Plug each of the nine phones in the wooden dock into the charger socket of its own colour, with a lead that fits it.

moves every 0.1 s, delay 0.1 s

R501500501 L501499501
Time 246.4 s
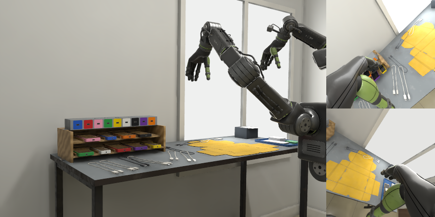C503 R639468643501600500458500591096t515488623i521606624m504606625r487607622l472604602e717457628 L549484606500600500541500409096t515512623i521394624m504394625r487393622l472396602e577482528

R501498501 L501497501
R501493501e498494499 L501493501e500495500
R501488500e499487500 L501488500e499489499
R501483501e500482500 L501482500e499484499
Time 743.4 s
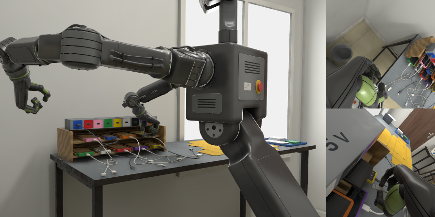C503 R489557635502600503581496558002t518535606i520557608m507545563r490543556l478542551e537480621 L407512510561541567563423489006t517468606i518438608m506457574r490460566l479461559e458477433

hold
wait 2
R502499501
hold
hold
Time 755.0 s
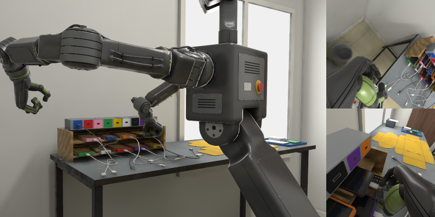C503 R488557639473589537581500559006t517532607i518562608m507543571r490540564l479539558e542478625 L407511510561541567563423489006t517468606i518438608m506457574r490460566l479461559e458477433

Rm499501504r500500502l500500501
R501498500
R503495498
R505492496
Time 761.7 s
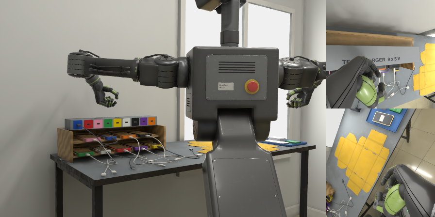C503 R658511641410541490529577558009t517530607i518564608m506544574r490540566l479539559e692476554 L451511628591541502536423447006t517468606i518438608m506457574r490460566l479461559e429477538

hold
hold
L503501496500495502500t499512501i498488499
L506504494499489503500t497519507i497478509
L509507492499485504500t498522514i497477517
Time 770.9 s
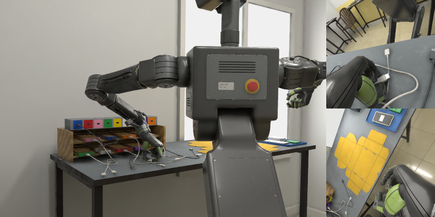C503 R658511641409541490529577558009t517530607i518564608m506544574r490540566l479539559e692476554 L493579595493598484410500544003t518467606i518442608m506456569r491460562l479460556e440497563

L499486500t500495497i501506497m500500497l500500498
L500484500t500496498i501506498m500500497r500500497l500499498
L500484499m500500497l500499498
L499490499i501506497r499499498l500499498
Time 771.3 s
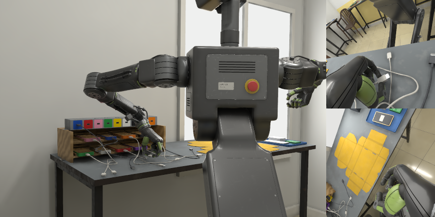C503 R658511641409541490529577558009t517530607i518564608m506544574r490540566l479539559e692476554 L493572596493598484410500544003t518467606i518441609m506456565r491460558l479459553e438494562

Lm500499498
hold
Lm500499499r500499499l500499499
L500499499500501500500t500495497i501508496
L500495500500505500500t501491496i502511494m500500501r500498500
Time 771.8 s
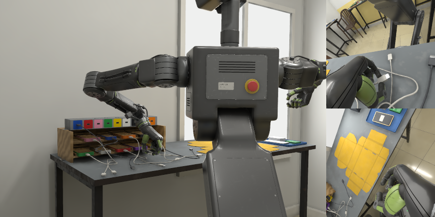C503 R658511641409541490529577558009t517530607i518564608m506544574r490540566l479539559e692476554 L492571596493598484410500544004t518467606i518441608m506455563r490459557l478459552e438494562

L500491502500510500500t501489494i503513492r500499500
L500488504500514500500t501488494i503514492
L500485505500518499500m500500499
L501481506500522499500r500499499
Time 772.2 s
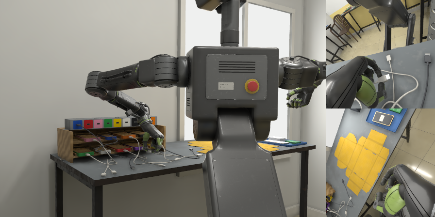C503 R658511641409541490529577558009t517530607i518564608m506544574r490540566l479539559e692476554 L493568597490598485417500556003t517467606i521442608m506455564r490457557l478458551e440493565

L501479508500526499500
L501479511499528499500e518491525
L501481514499528500500t502486492i503514492e522490528
L501483517499529500500t502486493
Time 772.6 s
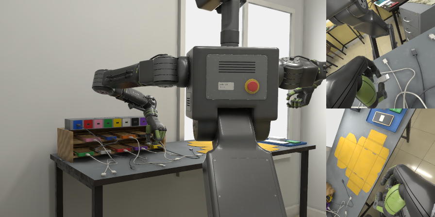C503 R658511641410541490529577558009t517530607i518564608m506544574r490540566l479539559e692476554 L493560601488599490444502583003t517467606i518442608m506455563r490457556l478458551e446490573

L501485519499529500500t502487493i503513493
Re500501501 L501486519499529500500e525488524
Re500502501 L501485519499529500500e527477523
L501484519499529500500e529469521
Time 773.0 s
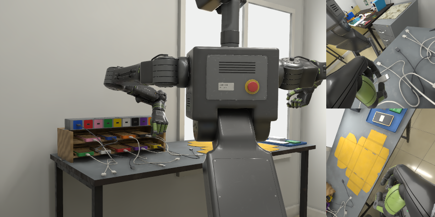C503 R658511641409541490528577558009t517530607i518564608m506544574r490540566l479539559e692476554 L494553609484599495486503599003t517467606i518442608m506455562r490457556l478458551e456486584

L501485520499529500500e528472517
Re499497501 L501485519499528500500e524479513
L500485519499529500500e522480510
L500485519499529499500e518483507
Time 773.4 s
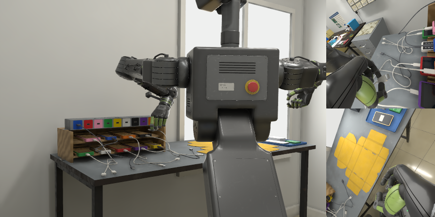C503 R659512641409541490528577557009t517530607i518564608m506544574r490540566l479539559e692477554 L495547619483599500530505595003t517467606i518442608m506455562r490457556l478458551e467474591

L501485519498529499500e514489505
L500486520498529500500e511490503
L498488522499527500500
L492492524500520500500
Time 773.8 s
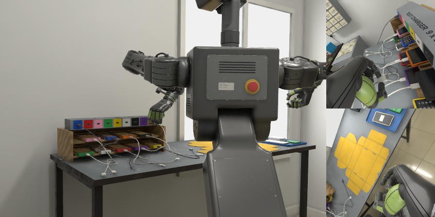C503 R658511641409541490528577558009t517530607i518564608m506544574r490540566l479539559e692476554 L495540628486599505568506573003t517467606i518442608m506455562r490457556l478458551e474468594

L487497526500513499500
L485501523
L486503519500502500500t502486492i503514492
L488503516t502487493
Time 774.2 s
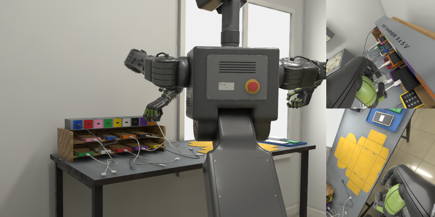C503 R658511641409541490529577558009t517530607i518564608m506544574r490540566l479539559e692476554 L491539639488599507582506557003t517467606i518442608m506455562r490457556l478458551e476467594

L490502512i503513493
L494501505
hold
L499499499
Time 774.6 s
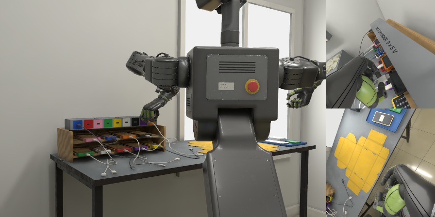C503 R658511641409541490529577558009t517530607i518564608m506544574r490540566l479539559e692476554 L487540645488599507583506556003t518467606i518442608m506455562r490457556l478458551e477469595

hold
hold
L497500502501500499500
L495500505502500498500
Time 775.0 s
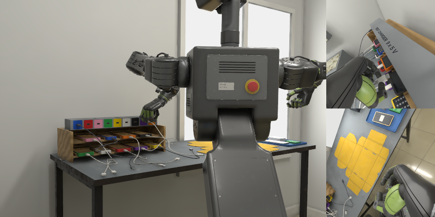C503 R658511641409541490528577558009t517530607i518564608m506544574r490540566l479539559e692476554 L486540646488599508583505556003t518467606i518442608m506455562r490457556l478458551e477470595

L495501505
L496501504501500498500
L496500503501500498500
L496499503
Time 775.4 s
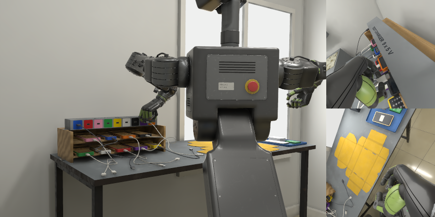C503 R658511641409541490529577558009t517530607i518564608m506544574r490540566l479539559e692476554 L485541648491599510583502556003t518467606i518442608m506455562r490457556l478458551e476470595

L498499501501500499500
hold
L499499499
hold
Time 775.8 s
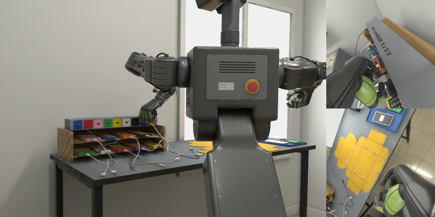C503 R658511641409541490528577558009t517530607i518564608m506544574r490540566l479539559e692476554 L484541649492599511583501556003t518467606i518442608m506455562r490457556l478458551e476470595

hold
L498499501
L497499503499500500500
L497499502498499501500
L498499501498498503500
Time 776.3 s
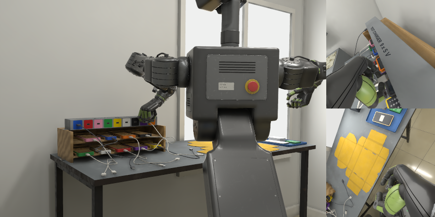C503 R658511641409541490529577558009t517530607i518564608m506544574r490540566l479539559e692476554 L484541650492599510583501556003t518467606i518442608m506455562r490457556l478458551e477471596

L498499501499498501500t502486492i503514492
L497500502502498498500t502483491i503517490
L497500501502499497500t503481489i504519488
Lt504479487i505521486
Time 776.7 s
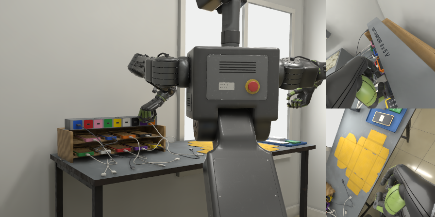C503 R659511641409541490528577558009t517530607i518564608m506544574r490540566l479539559e692476554 L484541650491599509581503559003t517467606i518442608m506455562r490457556l478458551e478472596

Lt504476485i505523484
Lt505474482i506524482
hold
L498499501
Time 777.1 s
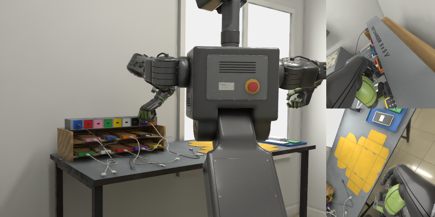C503 R658511641409541490528577558009t517530607i518564608m506544574r490540566l479539559e692476554 L484541650492599509581501559003t517466606i518442607m506455562r490457556l478458551e478472596

L497499502501497500500
L496499504501494499500
L496499505501493499500
L495499506501492499500
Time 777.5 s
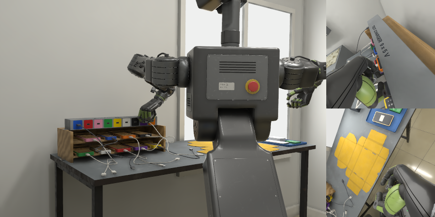C503 R658511641409541490528577558009t517530607i518564608m506544574r490540566l479539559e692476554 L484541651492599509578500563002t517465606i518442607m506455562r490457556l478458551e480473597

L494499507501493499500
L494499507500495499500
L494499507
L493499508t507476484
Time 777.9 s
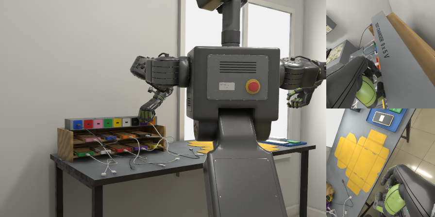C503 R658511641409541490528577558009t517530607i518564608m506544574r490540566l479539559e692476554 L483541652492599508572500569002t515465605i518441607m506455562r490457556l478458551e482475598

Lt506477484i506525482
L495499506501500500500
hold
hold
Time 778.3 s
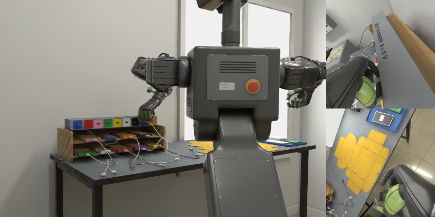C503 R658511641409541490528577558009t517530607i518564608m506544574r490540566l479539559e692476554 L482541653492599508572500570001t513464605i518441608m506455562r490457556l478458551e482475598

L498499501501504500500
L499499498500508501500
L500499497499509501500
L501499496499508501500t505482489i504520487
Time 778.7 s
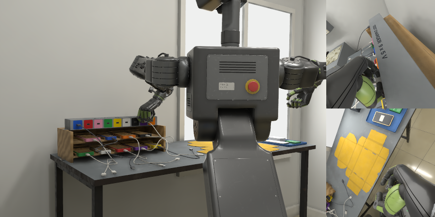C503 R658511642409541490529577558009t517530607i518564608m506544574r490540566l479539559e692476554 L482541653491599509578501563001t515464605i518441608m506455562r490457556l478458551e480473597

L500499496500506500500t501493497i502508497
Lt498501500i500499500
L500499497t498503500i499498500
Lt498505500i499496499
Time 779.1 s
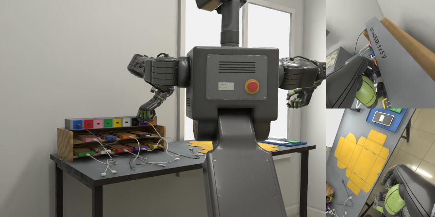C503 R658511642409541490529577558009t517530607i518564608m506544574r490540566l479539559e692476554 L483541652492599509581501559005t515467606i518439609m506455562r490457556l478458551e479472597

Lt500508500i499493499m500501505r500502503l500502504
Lt502507500i499494499m500502507r500501503l500501503
Lt503502501i500497500m500501509r500502506l501502506
Lm500500506r500501503l500500503
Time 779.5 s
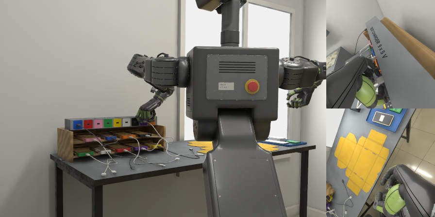C503 R658511641409541490528577558009t517530607i518564608m506544574r490540566l479539559e692476554 L483541652492599509581501559015t515474606i517433608m506457568r490458559l478459554e478472597

L500495498i500501500m500499504l500500503
L501491495500501500500r500500502l500500502
L505490489500502500500m500500502
L507493485500503500500m500500501
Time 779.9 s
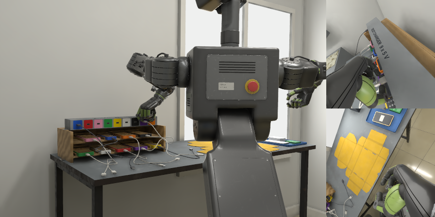C503 R658511641409541490528577558009t517530607i518564608m506544574r490540566l479539559e692476554 L484538650492599509582501558013t517473607i517433608m506456574r490459563l478460558e477470595

L505496489r500500502l501500501
hold
Lr500500502l500501501
Lr500501501l500501501
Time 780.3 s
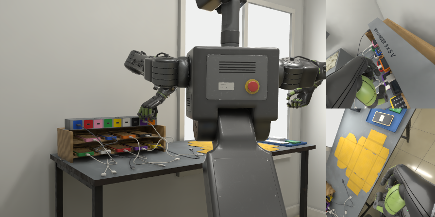C503 R658511641409541490528577558009t517530607i518564608m506544574r490540566l479539559e692476554 L486538647492599510583501556013t517473607i517433608m506457574r490459565l479460559e476468595

L500499497r500501501
L505496490
L511494482
L515494478501503500500
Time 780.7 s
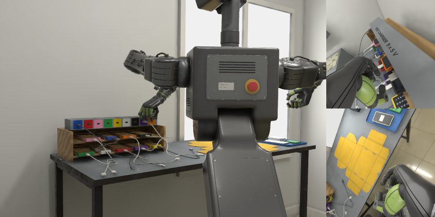C503 R658511642409541490528577558009t517530607i518564608m506544574r490540566l479539559e692476554 L487537645492599510583501556013t517473607i517433608m506457574r490460566l479461560e475468594

L516494479501507500500t500502500i500499500e497489496
L516495483502515500500e497487495
L516497487503523500500
L516498489503528501500
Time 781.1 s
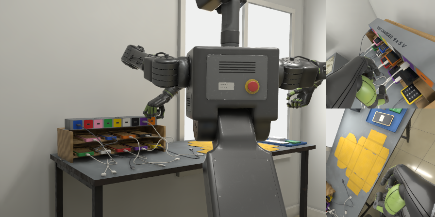C503 R658511641409541490528577558009t517530607i518564608m506544574r490540566l479539559e692476554 L496535636494599515593500536015t517474607i517432608m506457574r490460566l479461560e471462591

L516498490503529501500
L516500490503529500500
L516501491504529500500
L515503491504529499500
